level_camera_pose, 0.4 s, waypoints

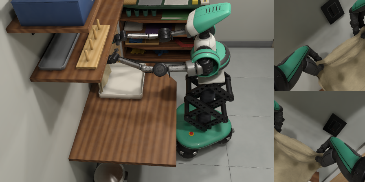R -376 1303 1748, -48 87 -8, -87 -47 15, 4, tips 12 31 123, 21 47 125, 4 53 124, -13 48 121, -28 88 109. L -408 1306 1572, -43 89 18, 84 46 -27, 4, tips 17 -33 123, 22 -49 125, 4 -54 123, -13 -48 122, -27 -85 110. Base. Camera 1552, -5 71 70, 100 7 0
R406826687452587492413453515004t500500500i500500500m500500500r500500500l500500500 L398827643457589518584546473004t500500500i500500500m500500500r500500500l500500500 B500500500

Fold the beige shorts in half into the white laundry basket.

R407827687452587492413453515000t506528488i498483492m501495497r500499499l501500500 L399828643457589518584546473000t502474489i497518491m500502499r501500499
